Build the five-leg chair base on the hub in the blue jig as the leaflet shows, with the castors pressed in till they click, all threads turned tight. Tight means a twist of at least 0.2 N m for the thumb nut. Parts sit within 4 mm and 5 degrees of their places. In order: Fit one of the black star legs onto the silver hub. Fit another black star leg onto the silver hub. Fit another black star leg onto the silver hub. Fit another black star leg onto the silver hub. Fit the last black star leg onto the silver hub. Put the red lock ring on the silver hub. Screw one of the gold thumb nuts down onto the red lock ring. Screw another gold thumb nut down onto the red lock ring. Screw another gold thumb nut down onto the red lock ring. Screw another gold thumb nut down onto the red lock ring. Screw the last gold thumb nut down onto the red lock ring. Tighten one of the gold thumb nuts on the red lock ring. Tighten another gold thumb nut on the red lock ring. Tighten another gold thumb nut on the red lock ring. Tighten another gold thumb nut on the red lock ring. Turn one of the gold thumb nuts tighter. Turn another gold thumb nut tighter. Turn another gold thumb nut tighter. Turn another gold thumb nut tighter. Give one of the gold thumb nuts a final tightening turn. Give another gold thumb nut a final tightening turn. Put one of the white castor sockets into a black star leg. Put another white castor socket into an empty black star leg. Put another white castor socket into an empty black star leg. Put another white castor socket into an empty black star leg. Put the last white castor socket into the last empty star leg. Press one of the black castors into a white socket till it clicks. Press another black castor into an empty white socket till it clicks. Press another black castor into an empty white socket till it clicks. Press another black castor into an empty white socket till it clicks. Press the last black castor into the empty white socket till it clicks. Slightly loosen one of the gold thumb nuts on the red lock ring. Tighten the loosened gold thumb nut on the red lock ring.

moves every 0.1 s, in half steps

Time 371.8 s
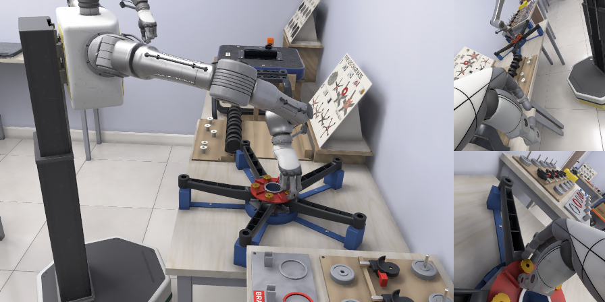C527 R557680546500600500521500402023t515531634i526570636m507571635r489543571e507583514 L411625779500600500447500585004t517464622i519434624m507453580r489457571e335551752

R501502498498506499500i500495500m500495500
R499502497498510499500t501504500i499500500m499500500
R498502499500514500500m500501500
R498502499500520500500t500503499i499497499m500497499
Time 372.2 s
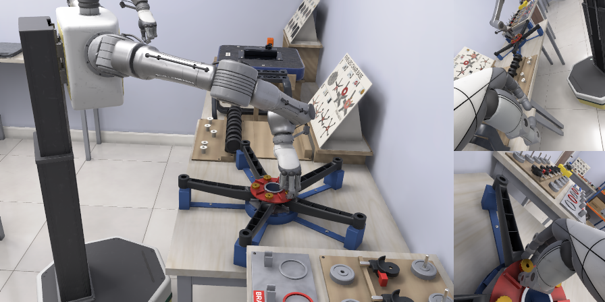C527 R557680546500600500513500401021t516533634i525570636m507570636r489543571e508583515 L411625779500600500447500585004t517464622i519434624m507453580r489457571e335551752

R501502498500534500500t501511497i499491498m500492497r500500498
R501502498500552500500t501518494i499487497m500488496r500500497
R499502497500580500500t502521493i499488496m499488495r500500497
R498502499500606500500t502521492m499488495r500500497
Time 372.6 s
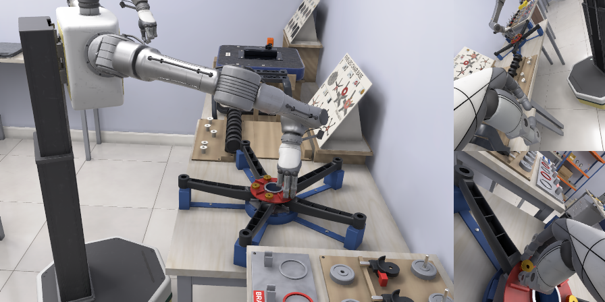C527 R557680546501600500466500406016t516534634i526566635m507568635r489544568e510588519 L411625779500600500447500585004t517464622i519434624m507453580r489457571e335551752

R500502500500618500500t502522493r500500497
R498502499500618500500t501521493i498490497r500500497
R498502499500618500500t501520493r500500497
R499502497502618501500t501520493r500501497
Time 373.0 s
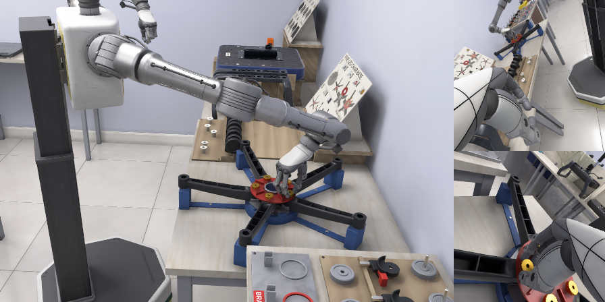C527 R557680546500600499410500456016t516535634i526566635m506568635r489544565e512597524 L411625779500600500447500585004t517464622i519434624m507453580r489457571e335551752

R498502499503620499500t501520493r500501497
R498502499501620498500t501520493r500501497
R498502499501618498500t501521493m500489496r500501498
R498504499501618498500t501521493e457510428
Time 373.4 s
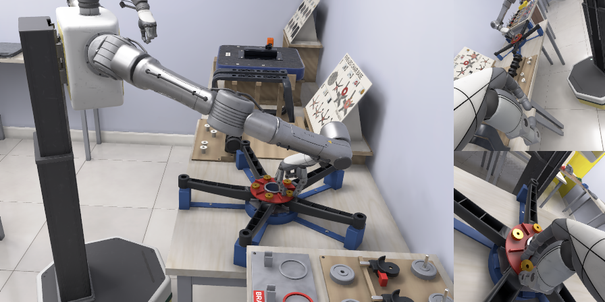C527 R557680546500600499413500550016t516534634i526566635m507567635r489545561e507604518 L411625779500600500447500585004t517464622i519434624m507453580r489457571e335551752

R498504499501620498500t501521492r500502499
R499504497501620498500t501521493
R499504497502620496500t501522493
R499504497502618496500t501522492
